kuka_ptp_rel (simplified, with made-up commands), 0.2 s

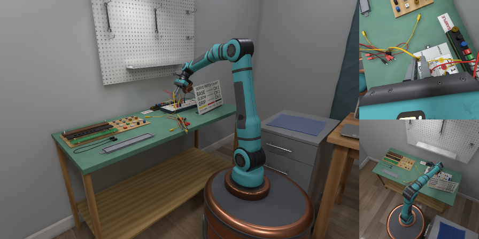R joints 16 9 101 36 78 72, 727 -51 893, 9 58 -81, 99 -14 0, 10. Base. Camera -418 1000 1252, 68 -65 -34, -70 -72 -2

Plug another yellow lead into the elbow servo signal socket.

PTP_REL {A1 3.55, A2 2.16, A3 -2.25, A4 -0.73, A5 2.01, A6 -2.72}
GRIP(6.9)
